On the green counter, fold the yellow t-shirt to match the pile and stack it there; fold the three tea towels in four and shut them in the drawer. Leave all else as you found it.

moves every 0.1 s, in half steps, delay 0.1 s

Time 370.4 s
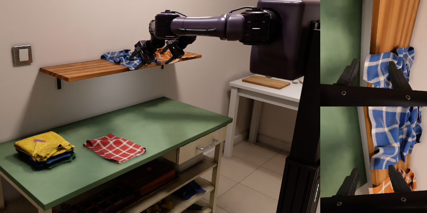C520 R509588705444565552453424544055e625536672 L470589662444565552453424544055e510529550

R503498498
hold
hold
R500502500 L500502500
R498506504 L499504503
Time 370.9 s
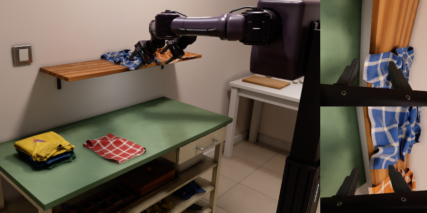C520 R509589705444564552453423544055e626537672 L470588662444564552453424544055e510529550

R494510506 L502510506
R492512510 L500514507
R491516511 L500518507
R491518511 L501518509
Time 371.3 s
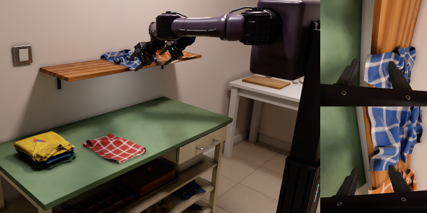C520 R507591707444564552453423544055e624537671 L469591664444565552453424544055e511531552

R494518509 L499516506
R496516505 L501514504
R497512502 L500512500
R498512501 L502512499
